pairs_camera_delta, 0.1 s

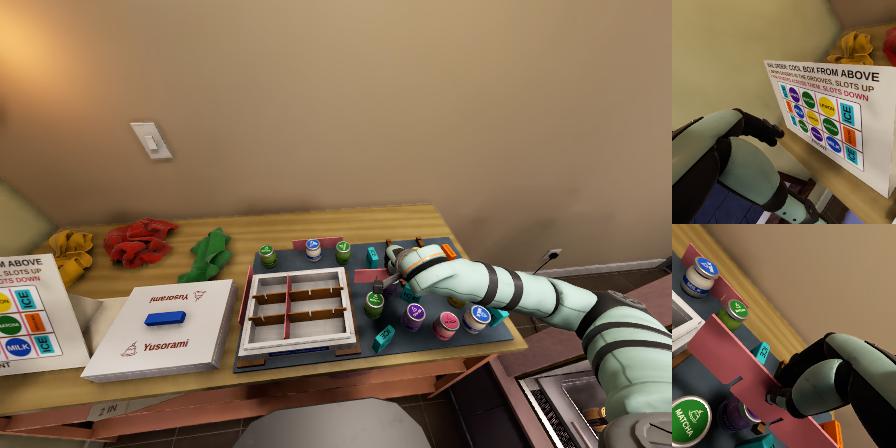R 137 118 568, 3 65 76, -6 -76 65, 0, tips 14 35 104, 18 44 105, 5 44 105. L -602 133 321, 0 72 69, 99 11 -11, 81, tips 13 10 103, 18 -89 104, 3 -90 105. Base. Camera 646, 1 -72 -69

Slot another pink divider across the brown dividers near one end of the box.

R: position x=-53 y=+5 z=-5 rotation rx=+0.0 ry=-11.1 rz=-10.0 thumb thumb_x=+5 thumb_y=+35 thumb_z=-23 index index_x=-2 index_y=-23 index_z=-14 middle middle_x=-1 middle_y=-14 middle_z=-8 | L: position x=+0 y=+0 z=+0 rotation rx=+0.1 ry=+0.0 rz=+0.0 | base forward=+0 left=+0 turn_left=+0.0
